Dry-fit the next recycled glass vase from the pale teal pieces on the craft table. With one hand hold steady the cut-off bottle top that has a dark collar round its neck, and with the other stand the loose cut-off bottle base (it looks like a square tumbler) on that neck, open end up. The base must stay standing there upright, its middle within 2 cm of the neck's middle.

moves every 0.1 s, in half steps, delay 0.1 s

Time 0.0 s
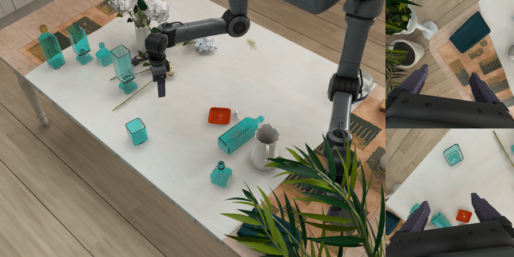C550 R451828580494599490472508596094e531779621 L590813428495600494493505600094e616773517

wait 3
Le489500504
hold
Le487500502
hold
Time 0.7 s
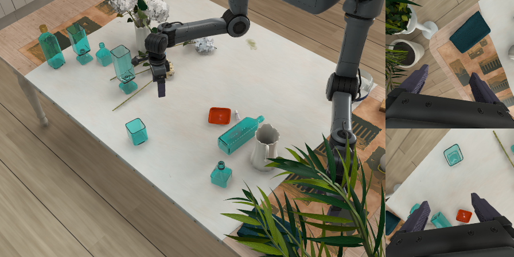C550 R451828580494599490472508596094e531779621 L590813428495600494493505600094e614773518

Le486498497
R498500500500500502500 L497500504498508502500
R494500499497498505500 L490502510493524505500
R487498504496496509500 L482504519489546506500
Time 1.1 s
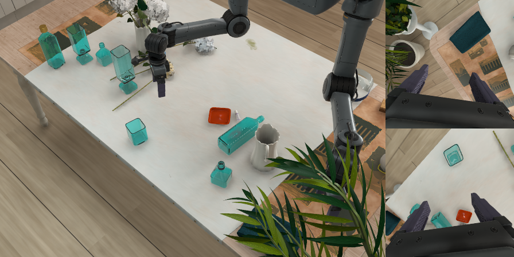C550 R450828580493599490472508596094e532780622 L590813428494600493498507600094e611774520

R481498502493494513500 L480502520482566507500
R475498501493494517500 L476502520476576507500
R473498501492494521500 L475504522472582507500
R473498503492492521500 L473504523468582506500
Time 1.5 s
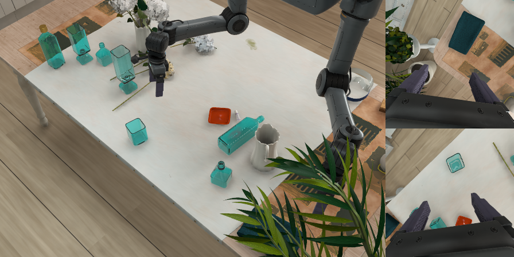C550 R446827580483597485467509594094e530780632 L585813433483597484546522586094e606776529

R473498503492492521500 L471502525464578505500e474500538
R473496501491494523500 L470500527461576502500e492504531
R473496501491494523500 L470502529457574500500
R475496501492492521500 L472504529456572497500
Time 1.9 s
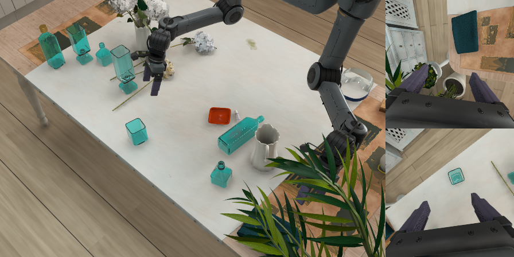C550 R440827581468592478461508592094e524778650 L579814439467590472583542536094e605777537

R475496503494492521500 L470502529454570495500
R475496501493494523500 L467502530451568492500
R473496503493494523500 L467502534449566490500
R475496503494494521500e487482542 L466502536448564485500
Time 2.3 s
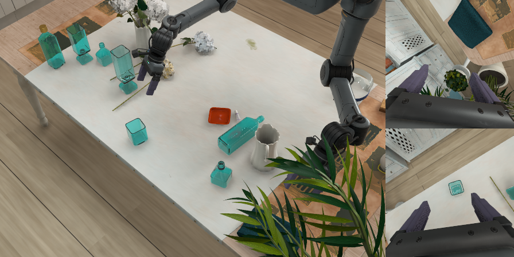C550 R434826581455585472455505589094e519774663 L572814445454580462588539474094e624780546

R475496501494494521500e492486531 L464502536446562483500
R480496500494494519500 L466504536445560479500
R481496502497496516500 L468504538444560474500
R485496501498498512500 L466504538447558471500e561488512
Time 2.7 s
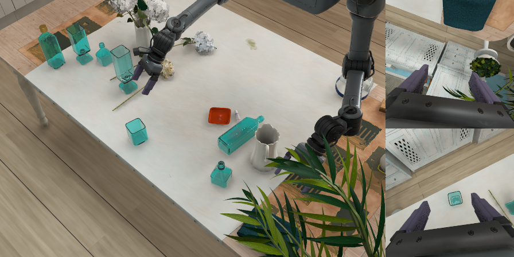C550 R429825582444576466450502587094e517771669 L564815454445571456567506426094e642779552

R490498500498498508500 L468504538449556467500e552488504
R494500501499498506500 L467504540452556466500
L467506542454558466500
L467506542456560467500
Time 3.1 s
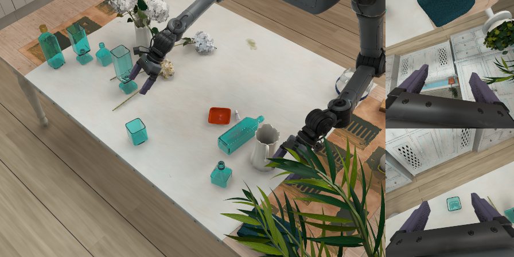C550 R427825582441573465449500586094e517771670 L558815461442567454532467411094e650777552

L465506544455562469500
L465506544457564471500
L465506544458566473500
L465504544460570478500e519484447
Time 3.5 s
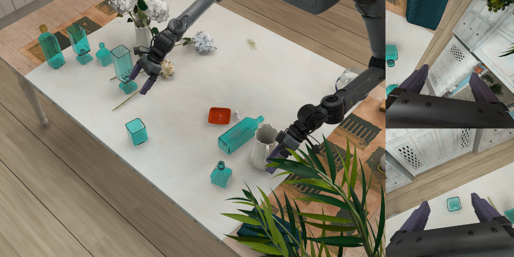C550 R427825582441572465449500586094e517771670 L549817472437567461474434429094e661772540

L466506546459572480500
L466506546457574481500
L467504544458574485500
L467506544460574488500
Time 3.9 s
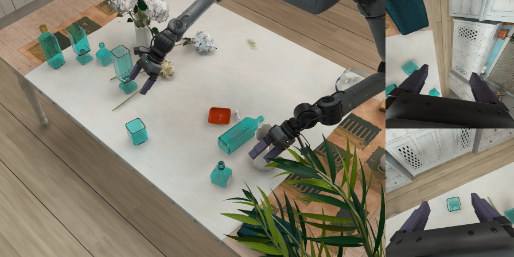C550 R427825582441572465449500586094e517771670 L542818482429567476437425479094e663768526

L469506545459574490500
L469504543458574494500
L471504543460576498500e478486449
L473504543459576500500
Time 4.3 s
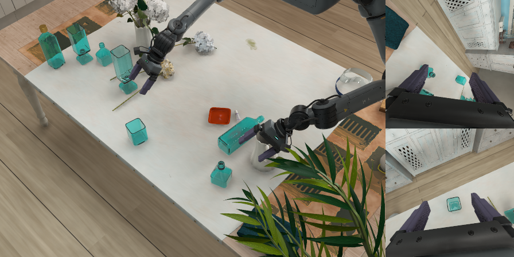C550 R427825582441572465449500586094e517771670 L535819492426567497438433540094e659764514

L474504540459574502500
L476504536458572506500
L476504536457572510500
L478504536455570511500
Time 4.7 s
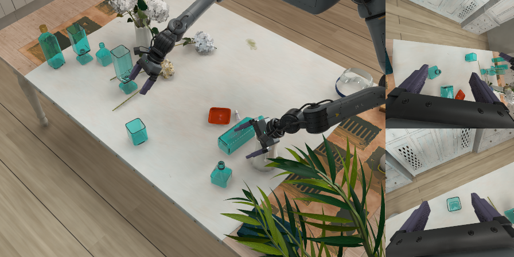C550 R427825582441572465449500586094e517771670 L530820500427567514469449580094e654762506

L479504533453570513500
L481504531456568516500
L482502527460560516500e467496479
L483502523467546514500
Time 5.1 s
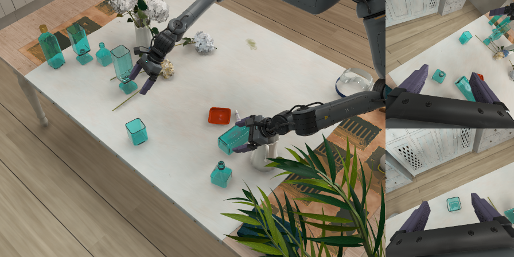C550 R427825582441572465449500586094e517771670 L525821508432567530527484595094e644759497

L485504524480530510500
L489502516491516506500
L494500507496506501500
R500500500 L498500500498502500500
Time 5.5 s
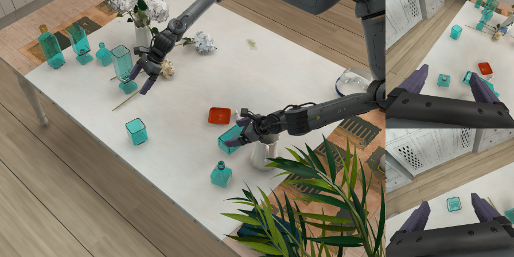C550 R427825582441572465449500586094e517771670 L523822512434567535546500589094e641759496

L500500500
hold
R500502500 L500502500
R500510500e500508500 L500510498e502510502
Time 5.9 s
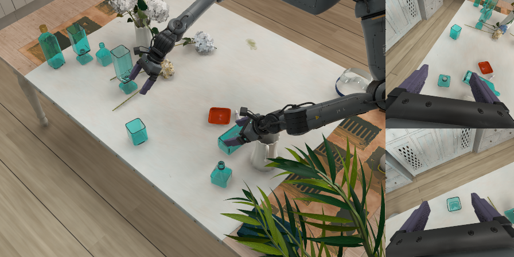C550 R427825582441572465449500586094e517771670 L522822512435567535547500588094e640759496

R500520500e500520500 L500520500e502522502
R500532500e500532500 L500532502e502532500
R500540500e500538500 L500540500e500538500
R500548500e500542500 L500548500e500542502
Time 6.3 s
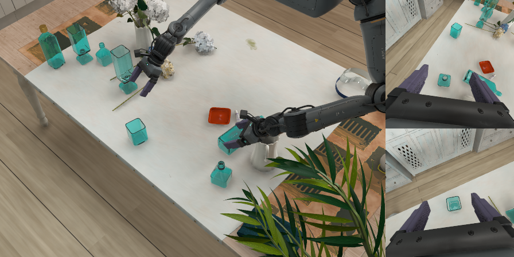C550 R427830582441572465449500586094e517777670 L522828512435567535547500588094e640766497

R500550500e500542498 L500550500e500544502
R500544500e500542500 L500544500e500542502
R500540500e500540500 L500540500e502540500
R500540500e500540500 L500540500e500540500
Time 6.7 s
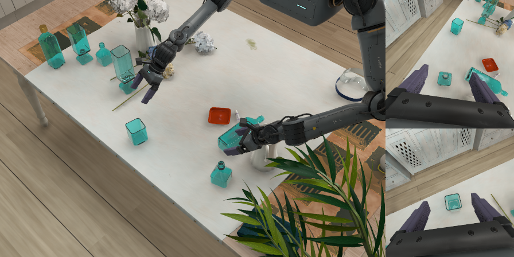C550 R427841582441572465449500586094e517786670 L522838512435567535547500588094e640775497

R500542500e500540500 L500542500e500540500
R500538500e500540500 L500538500e500540500
R500538500e500540500 L500538500e500540500
R500538500e500540500 L500538500e500540500
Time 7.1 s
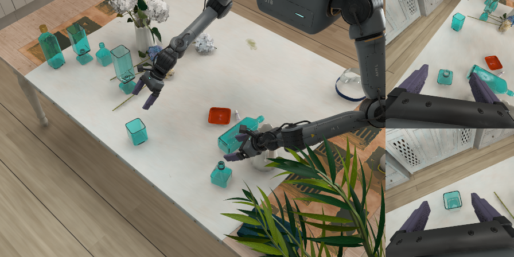C550 R427849582441572465449500586094e517795670 L522847512435567535547500588094e640784497

R500540500e500540500 L500540500e500540500
R500540500e500540500 L500542500e500540500
R500538500e500540500 L500538500e500538498
R500540500e500540500 L500540500e500540500
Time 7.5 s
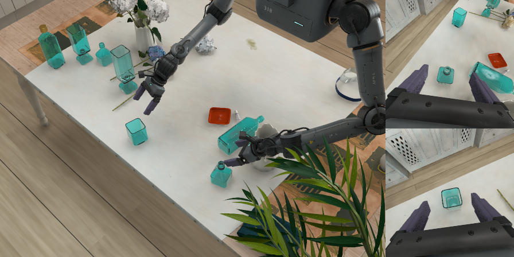C550 R427858582441572465449500586094e517804670 L523856512435567535547500588094e640793497

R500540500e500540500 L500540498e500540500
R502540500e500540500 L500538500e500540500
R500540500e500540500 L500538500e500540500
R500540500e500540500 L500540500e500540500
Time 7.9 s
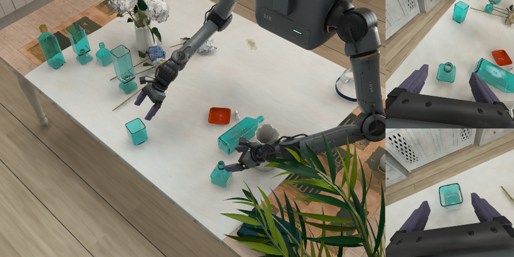C550 R427867582441572465449500586094e517813670 L522864512435567535547500588094e640802497

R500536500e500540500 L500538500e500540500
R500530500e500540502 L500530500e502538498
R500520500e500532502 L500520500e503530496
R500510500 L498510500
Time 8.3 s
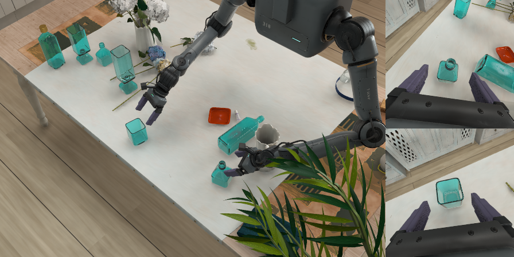C550 R427875582441572465449500586094e517821670 L523872512435567535547500588094e641810496

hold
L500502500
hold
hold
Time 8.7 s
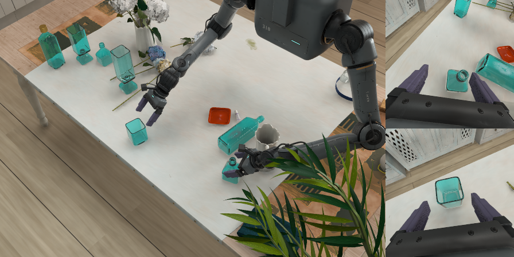C550 R427875582441572465449500586094e517821670 L522872512435567535547500588094e640810496

R493508494500498500500 L505510503503508507500
R482518488500496500500 L511520506506518511500
R475530483500496500500 L514528511508524512500
R469540480500496500500 L511530515508526512500
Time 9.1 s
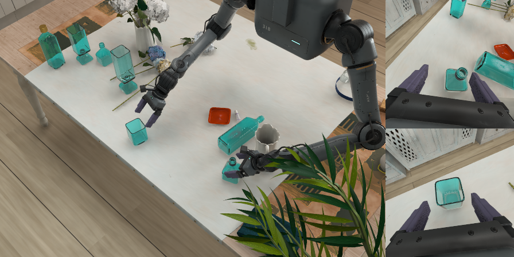C550 R425878580441572464448500585094e514822667 L524875513434563542554500584094e639810496

R467542481 L511534518509522514500e475500493
R471542482 L508538522513516515500e475500493
R478538485 L505542524513508515500e477506502
R482530488 L499542524513500517500e480510510
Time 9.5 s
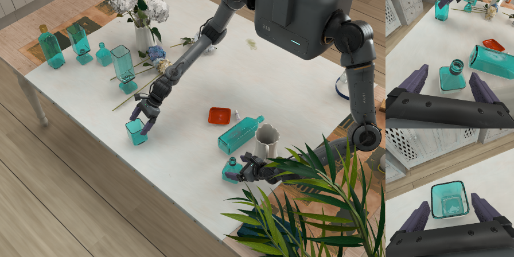C550 R418887576442572463446500584094e509823660 L526883518436551557566500575094e634810495

R484524491 L495542524515494517500e482514517
R486520491 L493540515513488515500e486518520
R489518492 L492534509510488512500e490518520
R491514494 L495526505507490507500e491514516
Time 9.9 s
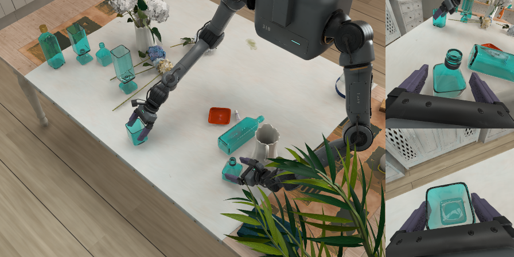C550 R415892574442572463446500584094e506823655 L525892522427537557562500579094e630814499

L493522505503492505500e491510513
R498502500 L495524503500494502500e490508510
L495522503e486506507
L495518503e485502503
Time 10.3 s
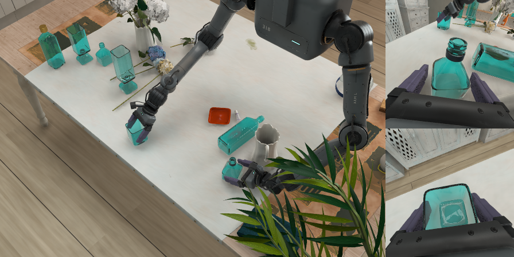C550 R414894573442572463446500584094e506823654 L524897523423534554558500581094e628816502

L496510501
hold
hold
hold
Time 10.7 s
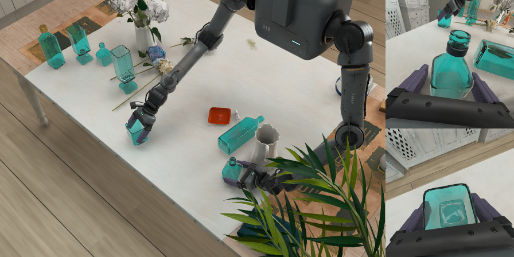C550 R414894573442572463446500584094e506823654 L523899523423534554558500582094e626816502

R500500500500500500475 L500500498500500500475
hold
L500500500
hold
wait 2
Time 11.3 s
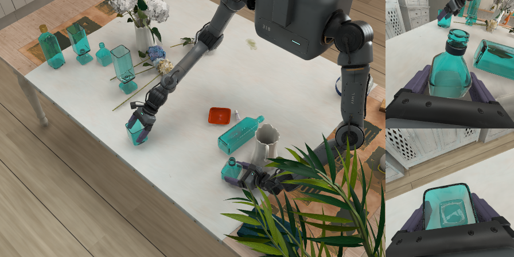C550 R414894573442572463446500584079e506823654 L523899523423534554558500582080e626816502

hold
hold
R502486498
R505464497
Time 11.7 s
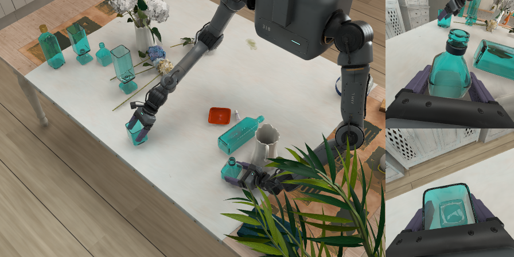C550 R414893573442573463446500584079e506823654 L523899523423534554558500582080e626816502

R505434495500498500500e506496520
R512410492500496500500e507496526
R523400488500490500500e506494530
R535402480500482500500e505494526
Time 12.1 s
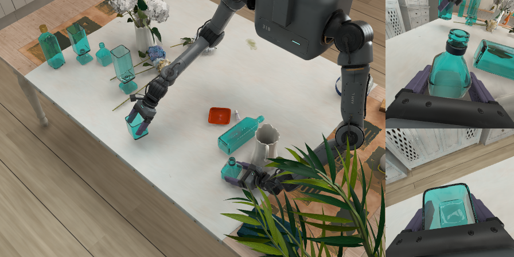C550 R418876572443573461443500582079e508822660 L523899523423534554558500582080e626816502

R551412471498476500500e506496520
R569428463498476500500e510498512
R582448457500476500500e515502507
R591466451500474500500e518504504
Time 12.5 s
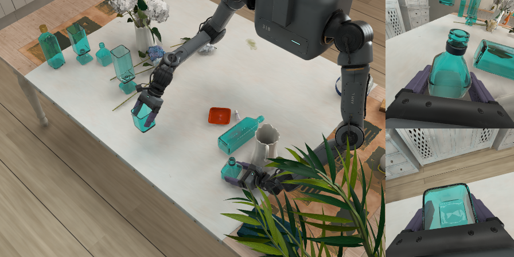C550 R431860564451572452430500571079e510822663 L523899523423534554558500582080e626816502

R596482450500474500500e520506502
R598492450500474500500e518506502
R598498450500476500500e518506500
R600500451498476500500e517506495
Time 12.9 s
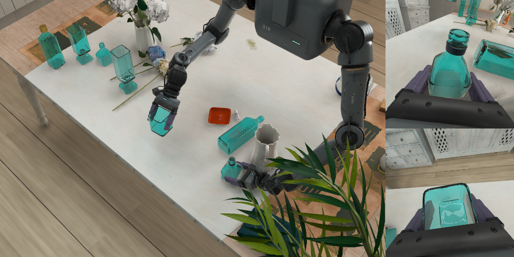C550 R453858553461573443418500557079e514823663 L523899523423534554558500582080e626816502

R600500451498476500500e516508493
R598500450500474500500e513508488
R598498450500474500500e511508484
R597498452500476500500e512508482
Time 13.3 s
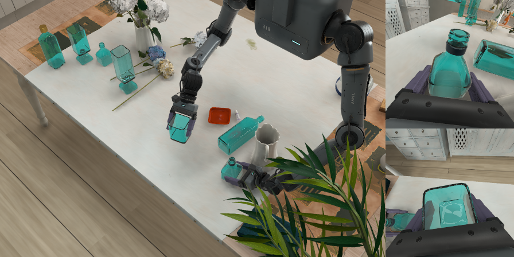C550 R474858542472572437408500540079e517825661 L523899523423534554558500582080e626816502

R599498453500476500500e512508480
R599498453500476500500e511508476
R597498452498476500500e491504476
R597498452498476500500e477502473
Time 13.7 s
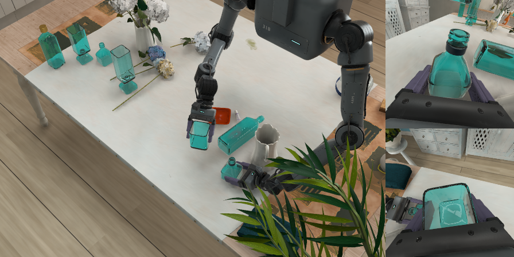C550 R496858531484572433403500523079e518826656 L523899523423534554558500582080e626816502

R597498454500478500500e470500465
R597498454500482498500e469500459
R588502459500490498500e466498456
R575506464500496500500e472498458
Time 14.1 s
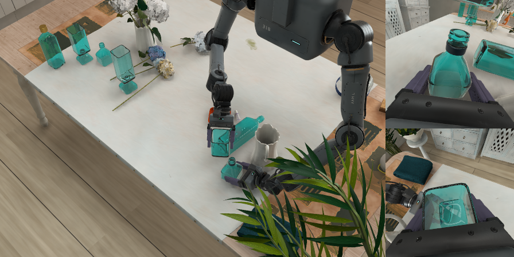C550 R517858521493572431401500510079e511826648 L523899523423534554558500582080e626816502

R554512474e472494466
R529520488e476492479
R509520496
hold
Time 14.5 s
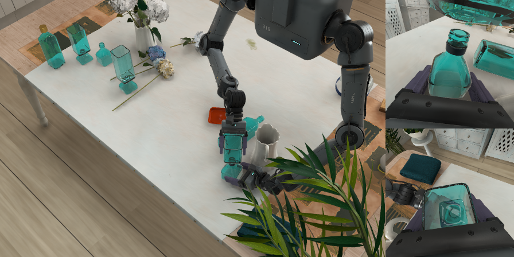C550 R524862517493572431400500510079e506825643 L523899523423534554558500582080e626816502

R502500500
hold
hold
R498500500
R496506499
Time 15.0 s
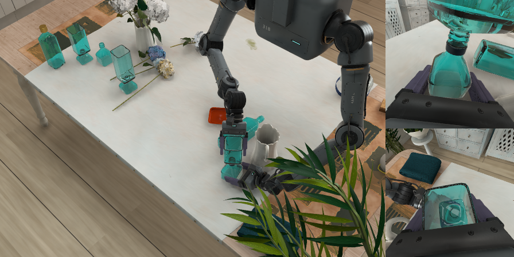C550 R524862517493572431400500510079e506825643 L523899523423534554558500582080e626816502

R496508499
R498510500
R498510500
R498508500
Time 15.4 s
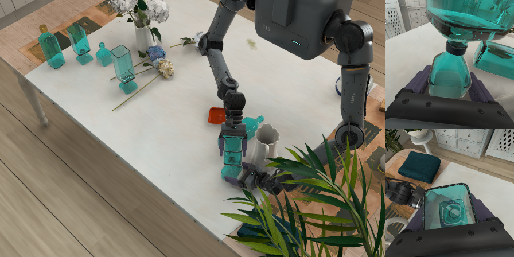C550 R524864517493572431400500510079e506825643 L523899523423534554558500582080e626816502

R500506500
R502506500
R502508500
R500498500 L500500500
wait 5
R500500500500500500515
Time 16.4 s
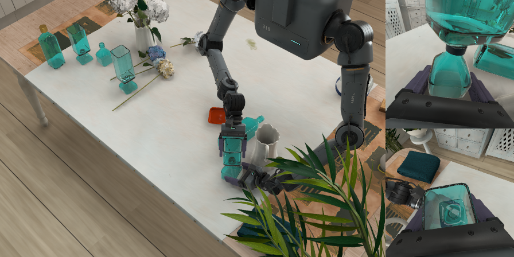C550 R524865517493572431400500510079e506825642 L523899523423534554558500582080e626816502

hold
hold
hold
hold
hold
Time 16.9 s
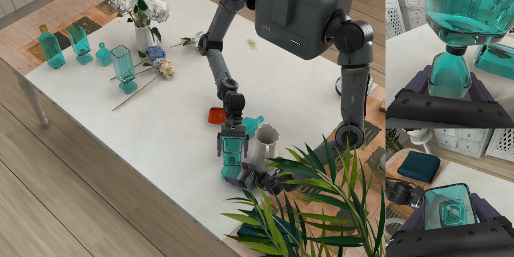C550 R524865517493572431400500510094e506825642 L523899523423534554558500582080e626816502

R502492509
R503476523
R504458542
R505442558
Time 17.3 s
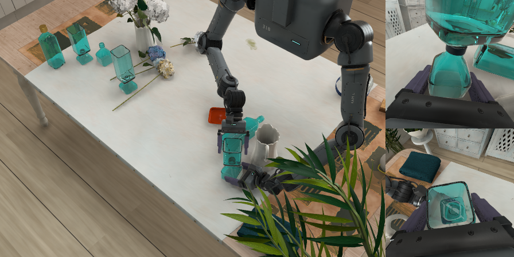C550 R524860522493572431400500510094e504824647 L523899523423534554558500582080e626816502

R505432566e491486555 L500500500500500500514
R505432564e495486554
R505442554e497486544
R502460539e500490533
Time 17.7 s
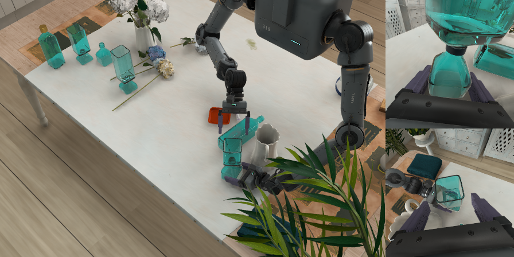C550 R526845535493572431400500510094e503821658 L523899523423534554558500582080e626816502

R502476523
hold
R500498500 L505494495
L515486487e520486484
